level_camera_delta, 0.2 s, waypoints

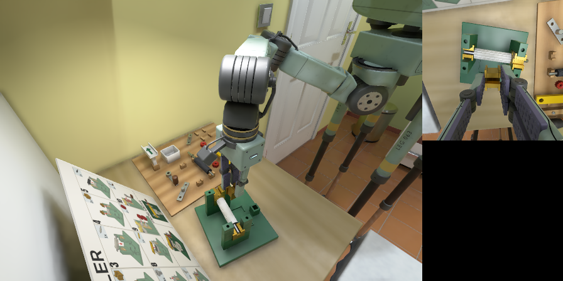R 49 363 296, 0 100 0, -53 0 85, 21. Base. Camera 532, -1 62 78, 100 1 0

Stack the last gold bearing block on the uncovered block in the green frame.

R504498460500512500479 B500500500
